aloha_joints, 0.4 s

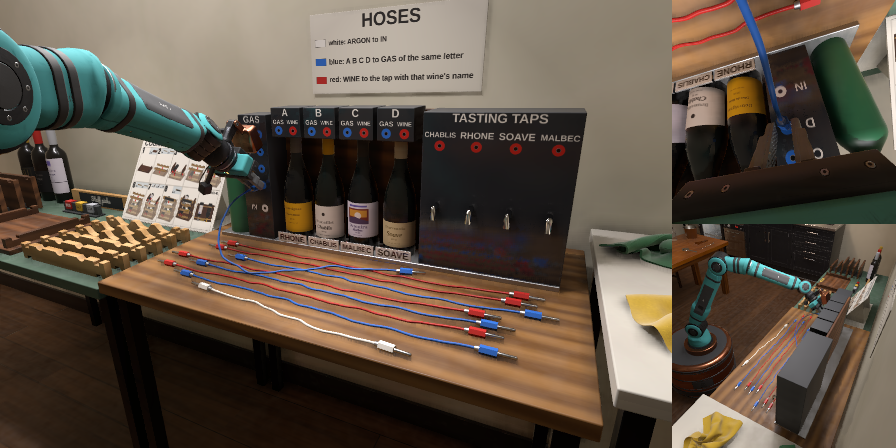R joints -19 22 85 -37 31 49, 991 253 176, 77 -6 -64, 8 100 0, 21. Camera 99 -403 427, 86 41 -32, 42 -91 -3
[-0.338, 0.381, 1.476, -0.649, 0.545, 0.857, 0.19]

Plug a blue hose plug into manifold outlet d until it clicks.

[-0.329, 0.377, 1.486, -0.601, 0.511, 0.783, 0.19]
